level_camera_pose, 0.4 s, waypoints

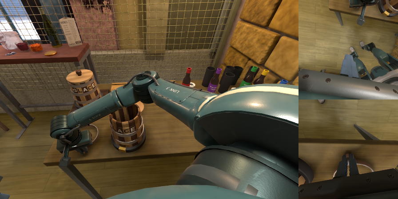R -286 549 291, -5 99 15, -94 0 -33, 7. L -297 320 66, 2 99 10, 100 -3 1, 0. Base. Head -43 41. Camera 1424, 0 66 75, 100 0 0
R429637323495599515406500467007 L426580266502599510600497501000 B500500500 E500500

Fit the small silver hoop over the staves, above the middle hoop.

R427600326498599516401500489000 E501500
